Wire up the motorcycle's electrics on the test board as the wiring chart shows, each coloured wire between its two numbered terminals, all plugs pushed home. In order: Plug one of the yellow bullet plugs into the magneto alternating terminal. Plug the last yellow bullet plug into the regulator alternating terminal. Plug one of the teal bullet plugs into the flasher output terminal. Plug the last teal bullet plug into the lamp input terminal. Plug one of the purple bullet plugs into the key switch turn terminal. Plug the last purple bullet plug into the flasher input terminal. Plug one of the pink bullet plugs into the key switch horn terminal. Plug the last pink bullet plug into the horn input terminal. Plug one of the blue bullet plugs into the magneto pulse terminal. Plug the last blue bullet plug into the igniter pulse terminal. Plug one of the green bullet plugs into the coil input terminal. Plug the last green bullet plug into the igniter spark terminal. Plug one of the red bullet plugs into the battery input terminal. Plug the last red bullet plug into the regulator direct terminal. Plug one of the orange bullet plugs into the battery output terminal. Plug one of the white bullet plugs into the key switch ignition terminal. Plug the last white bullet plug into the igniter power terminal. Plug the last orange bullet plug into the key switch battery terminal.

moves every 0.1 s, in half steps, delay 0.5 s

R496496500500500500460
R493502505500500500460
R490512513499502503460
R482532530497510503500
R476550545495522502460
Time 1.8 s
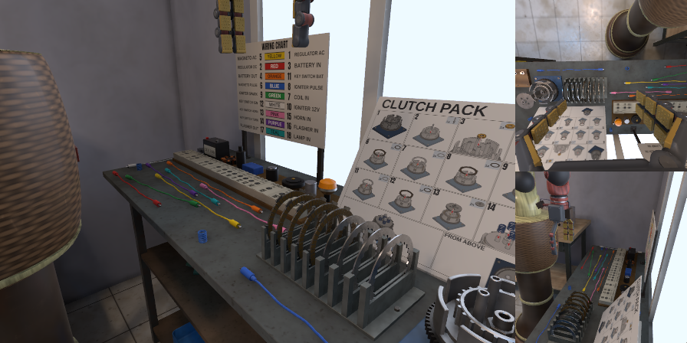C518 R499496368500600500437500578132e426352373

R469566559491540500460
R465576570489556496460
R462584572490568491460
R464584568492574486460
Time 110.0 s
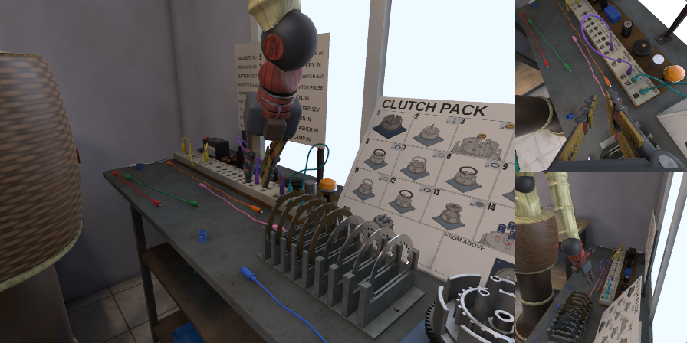C518 R497554404481591538597511521020e461398378

R509542500490482487500
R503526501495492493500
R500510500
hold
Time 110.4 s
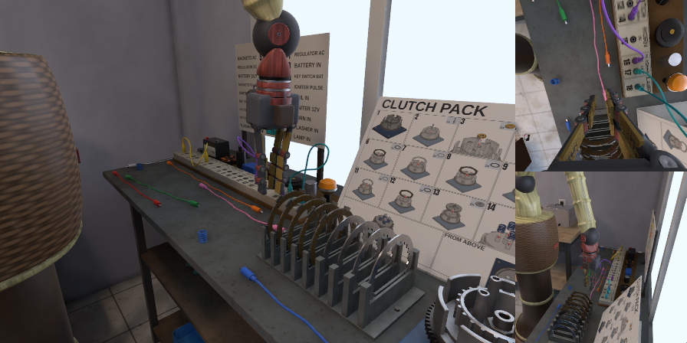C518 R503559401497600501584502554020e459396392

hold
hold
R496506502501496497500
R493518505501494497500
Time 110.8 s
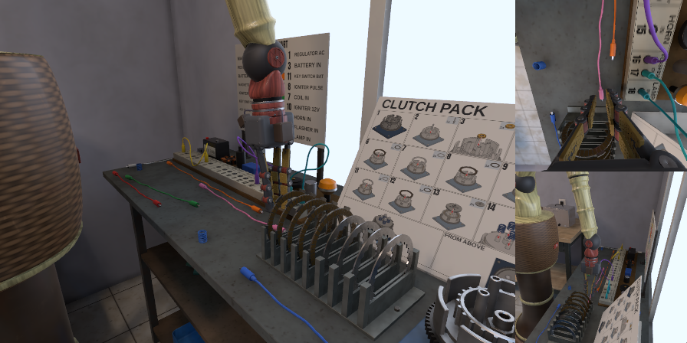C518 R505568400506600492575501566020e460403397

R491532504500492500500
R493538505500492500500
R493538503
R496528502501496497500
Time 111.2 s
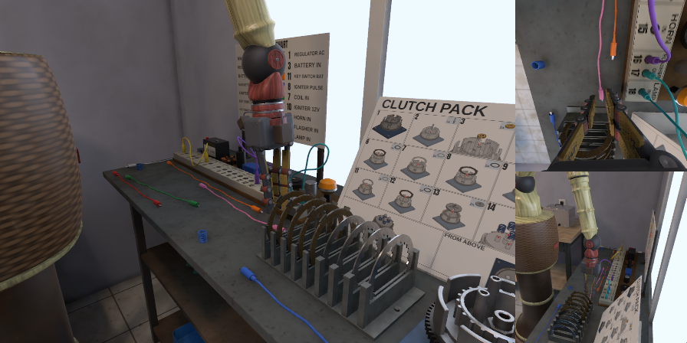C518 R505569400506599492575501566020e460403397

R496516500
R496506500
R498500501500502500480
hold
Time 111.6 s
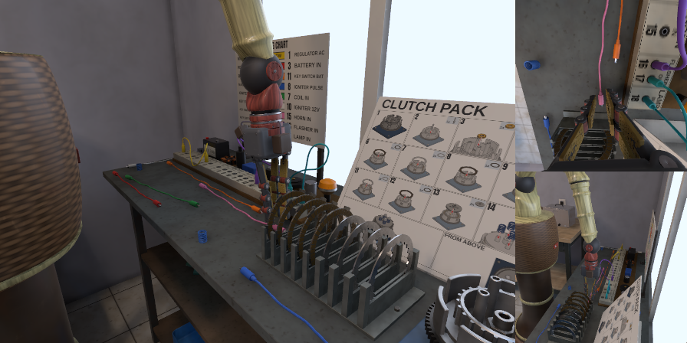C518 R504575401507599492572500570020e461408398

hold
R497500499
hold
hold
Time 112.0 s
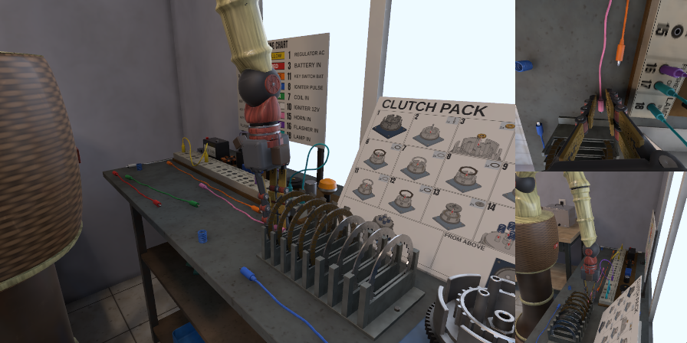C518 R504579401508599493570499571020e462412398

hold
hold
hold
hold
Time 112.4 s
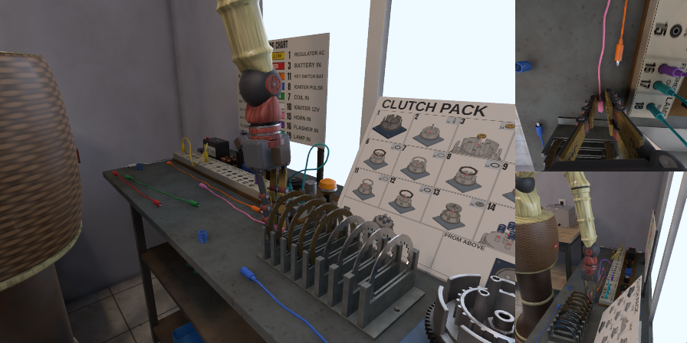C518 R504579401508599493571499571015e462412398

R493484499
R487468501
R477444503502508504500
R464428503503518512500
R451422502510532522500
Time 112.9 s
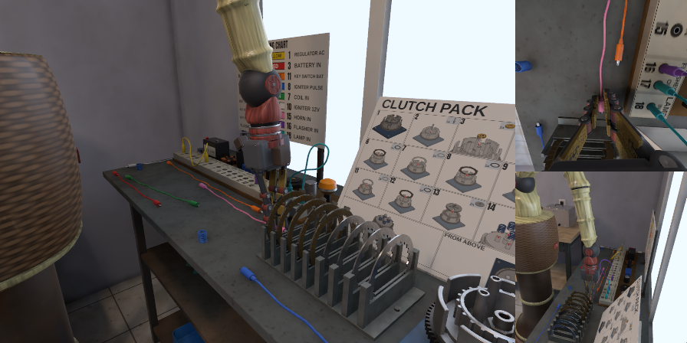C518 R504579401508599493571499570011e462412398

R439428505519546533500
R433444512528558540500
R436458517539564544500
R440472522547566543500
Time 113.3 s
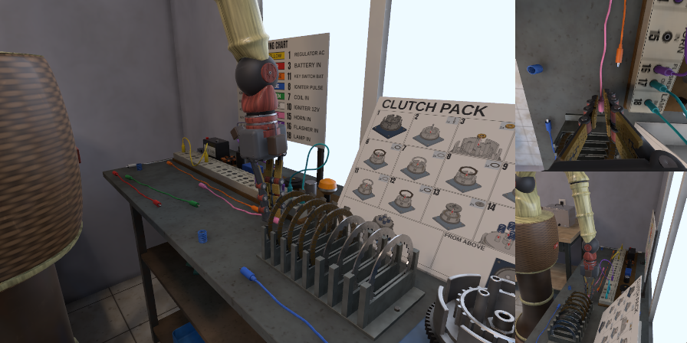C518 R501572401506600493573500568011e460407398

R446478526554566538500
R452482530558566531500
R460482533560566526500
R467486539559566520500
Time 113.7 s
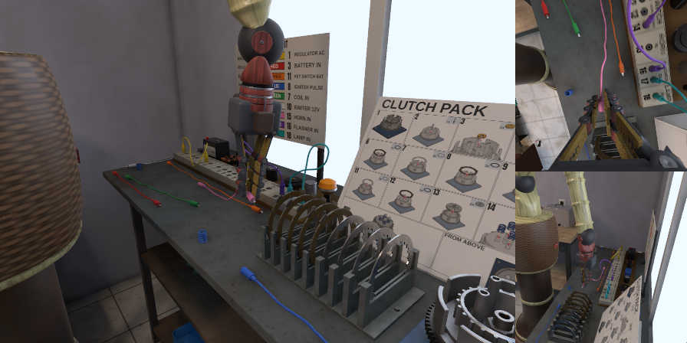C518 R489559403485598508591511541011e459395392

R474486544558566514500
R481488550556568508500
R489488555553570501500
R497490563544570491500
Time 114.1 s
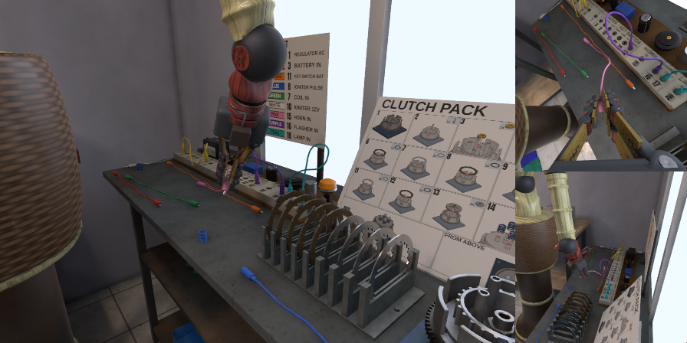C518 R479555408475582551596527504011e461398377

R505494566535568480500
R513498569520562467500
R519502568507556457500
R527508571497546449500
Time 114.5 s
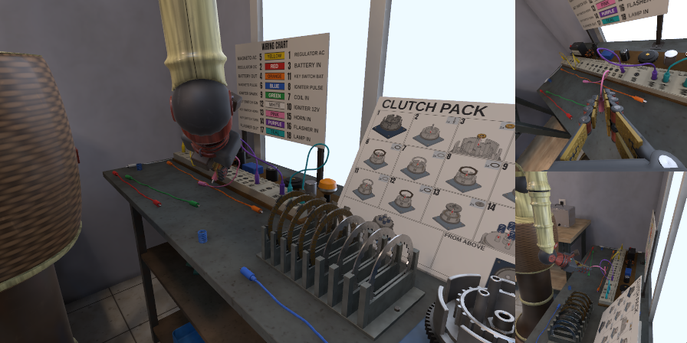C518 R474553418500554584588540474011e460410363

R533516575489536446500
R539524573488524453500
R540530566490516463500
R534530548494508476500
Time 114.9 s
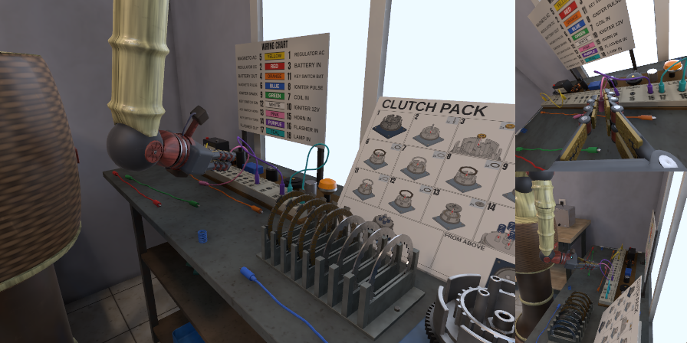C518 R476552432544532584577535446011e458425371

R524526531
R513514514498502496500e487516515
R503504503
hold
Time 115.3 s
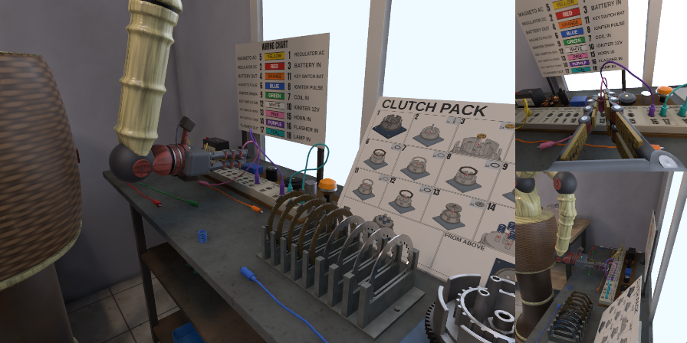C518 R484557447569517570571506429011e452440400

hold
hold
hold
hold
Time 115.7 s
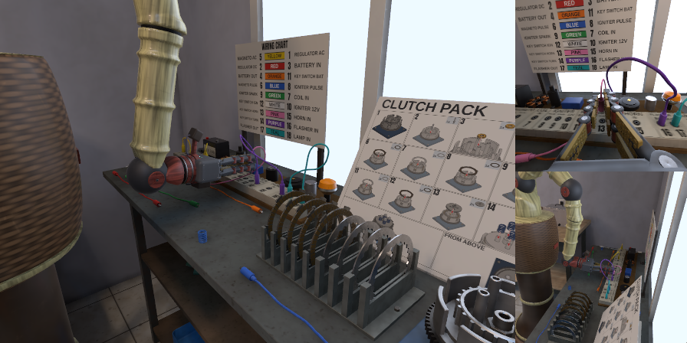C518 R489562453572513568569499428011e449449410

R499498498
hold
hold
hold
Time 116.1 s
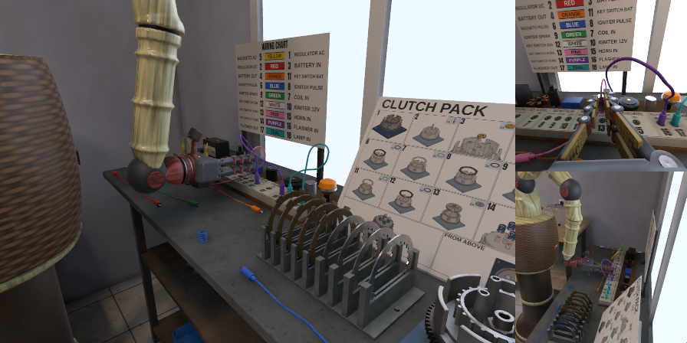C518 R489562453572513568569499427011e449449410

R499502498
R499506498
R499512498
R499514498
R497512497
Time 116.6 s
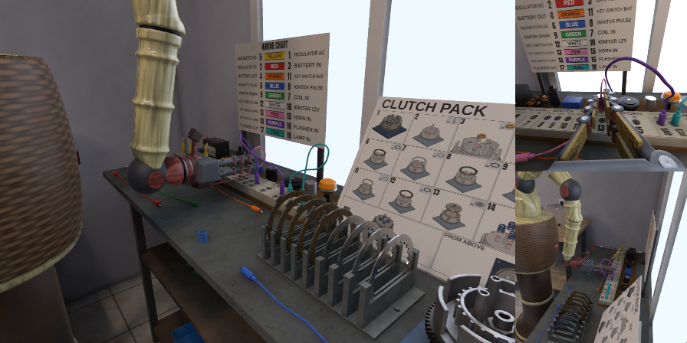C518 R489562453572513568569499427011e449449410

R497508499
R497508499
R497510499
R497512497
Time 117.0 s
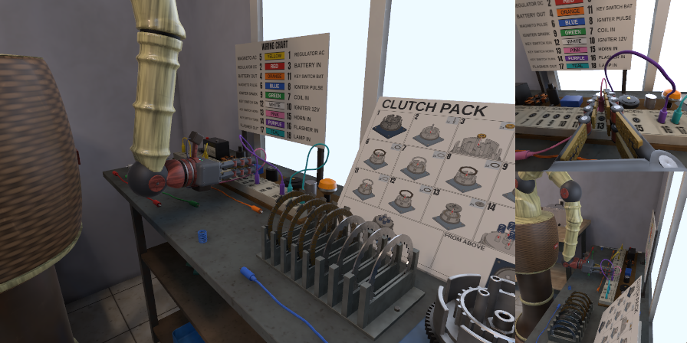C518 R489564453572513568569499427011e449451410

R495514498
R494516496
R494518496
R494518496
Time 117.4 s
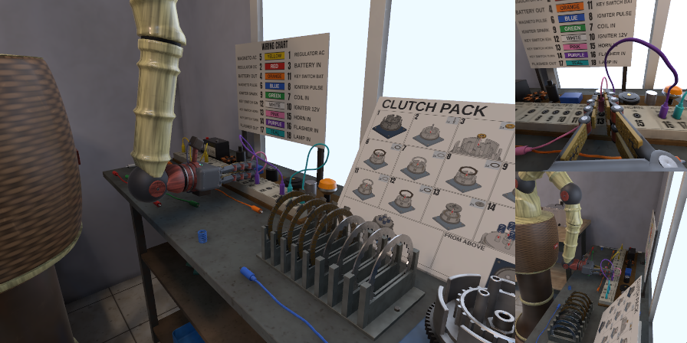C518 R489567452572513568569499427011e449453410

R495512498
hold
hold
R497506497
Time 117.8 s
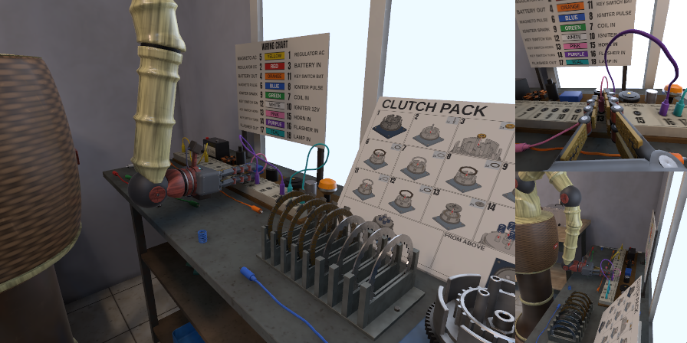C518 R489568452572511568569499427011e449457410

R497502499
R497500499
hold
R497500497499500503500
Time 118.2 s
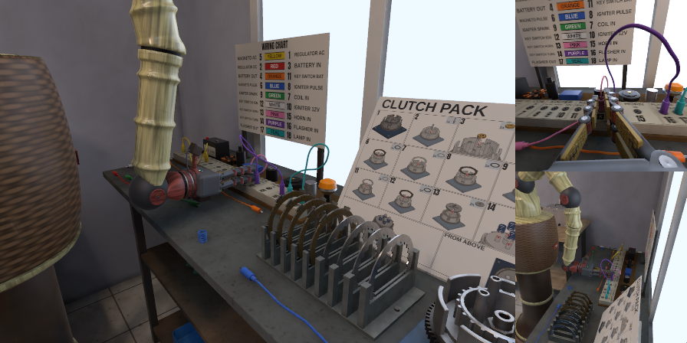C518 R489569452572511568569499427011e449458410

hold
R497496499500500500500
hold
hold
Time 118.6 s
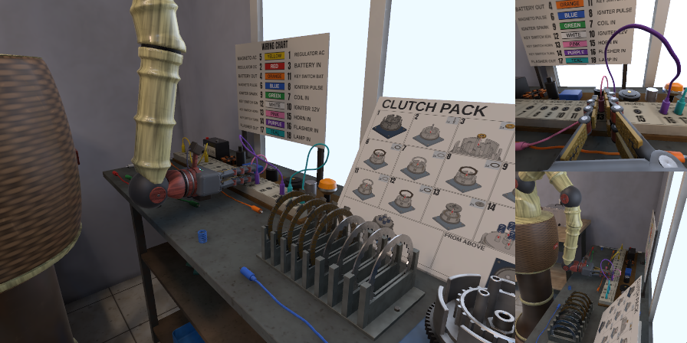C518 R489569452572512568569499427011e449457410

hold
R497496499500500500510
R497496499500500500505
hold
hold
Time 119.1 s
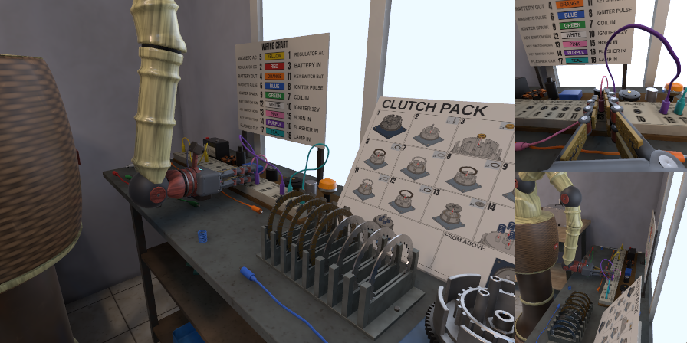C518 R489569452572512568569499427011e449457410

R499496498
R492496491
R480494480499500503500
R460484463496496502500
R442472453492492501504
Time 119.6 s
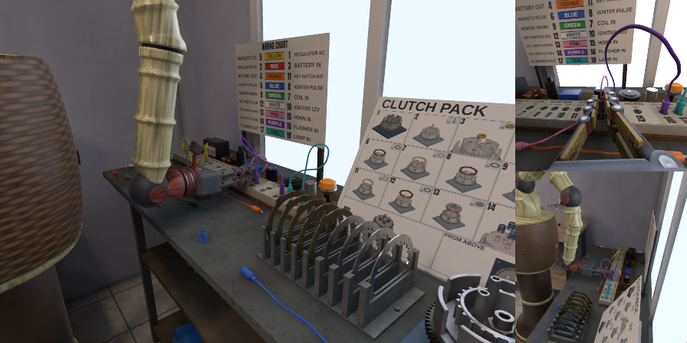C518 R489569453572513568569499427015e449457410

R432464449481480497500
R429458459471466493500
R439456476463448481500
R449462498457434473500
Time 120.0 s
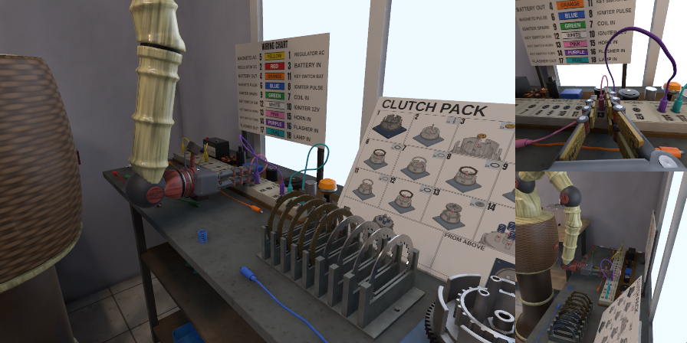C518 R487569451572513568569499427016e449456409

R463470514457424462500
R467476525460420454500
R474480531464418448500
R477484532467416445500
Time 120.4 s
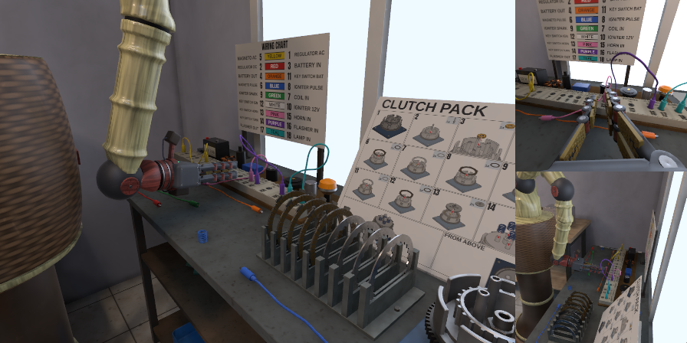C518 R474562442563522574577490437017e451445395

R481486530470416441500
R480490529473416440500
R484490529477416438500
R486492528480414439500
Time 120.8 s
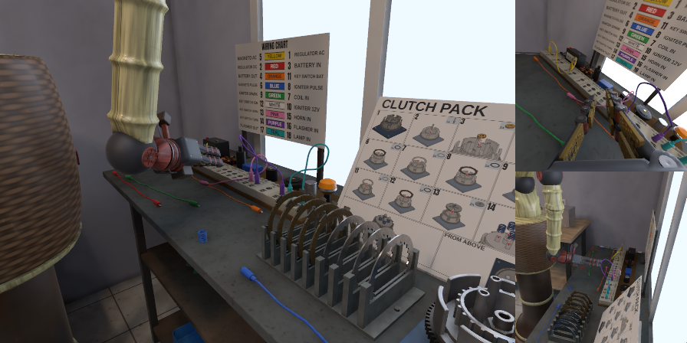C518 R466556444530534589590458486020e452429383

R488492527482412438500
R488494527484412439500
R488494527486412438500
R488496527489410439500
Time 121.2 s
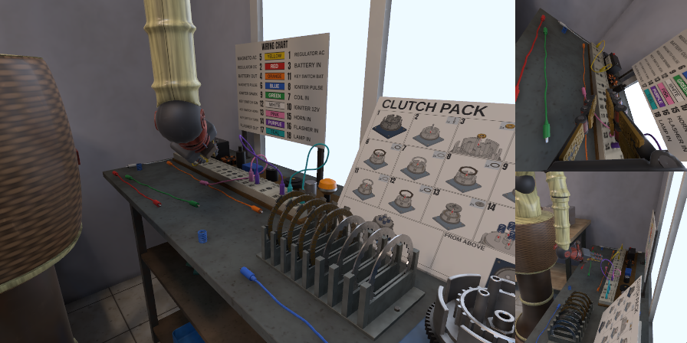C518 R462554450495548587557430542020e451417388

R488494527489410441500
R490496526491408445500
R490498526494406446500
R490500526495404450500
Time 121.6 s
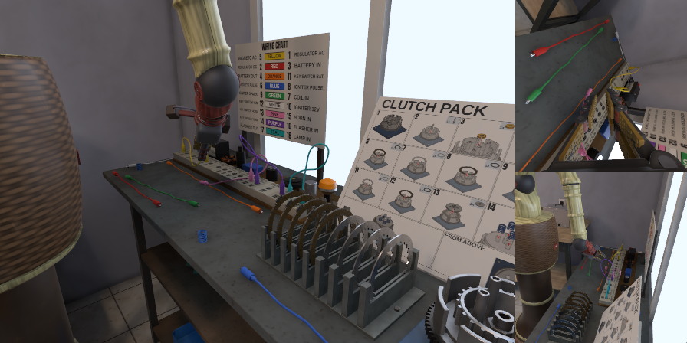C518 R459553455471566569490426566020e447408398

R489502525496404451500
R491504524497402453500
R490514526499402457500
R489526529498406461500
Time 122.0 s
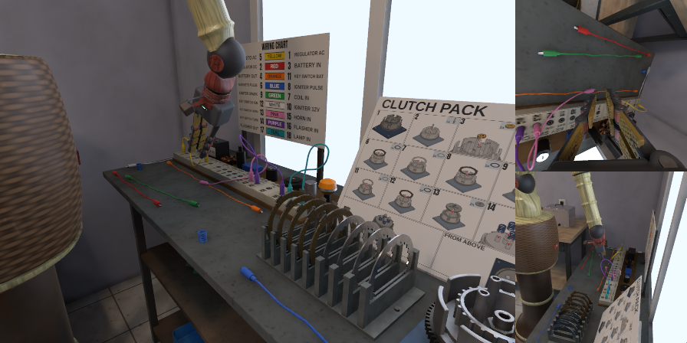C518 R457553460466584543426448543020e440401410

R490540526500420470500
R493546523499438478500
R494544516499462487500
R497534508499482494500
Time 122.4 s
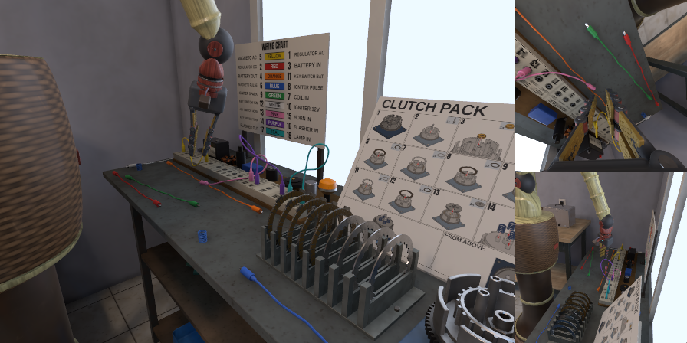C518 R456554466476595519404479482020e431397421

R496520502501494497500
hold
hold
hold
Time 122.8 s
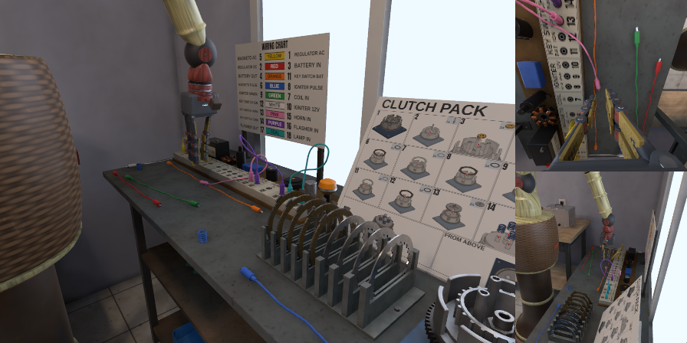C518 R454562472489599508428498431020e425401430

hold
hold
R509504492
R519514483500498500500
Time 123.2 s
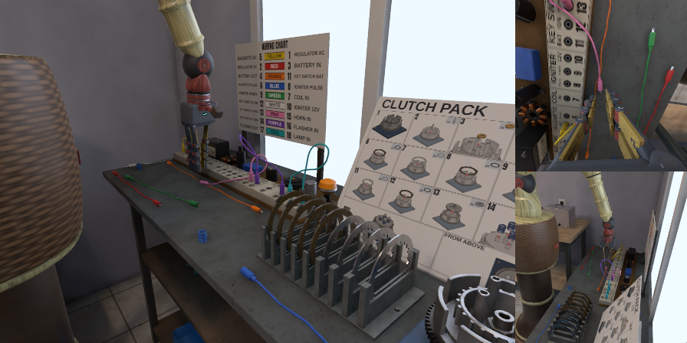C518 R454567473491599507434500425020e425405433

R527528477
R527540477499498498500
R519542483
R507534490
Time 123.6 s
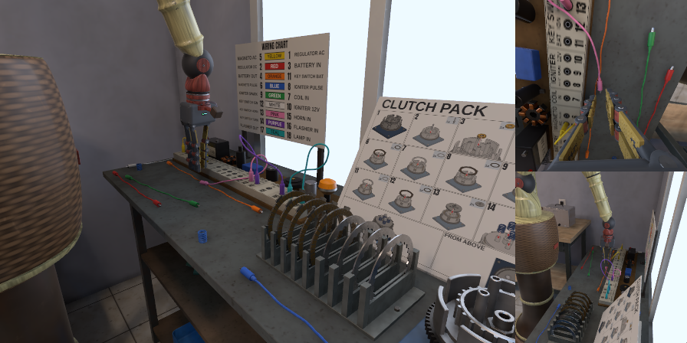C518 R454567473492599507434500425020e425405433

R501518497
R498508496502500499500
hold
R501498497
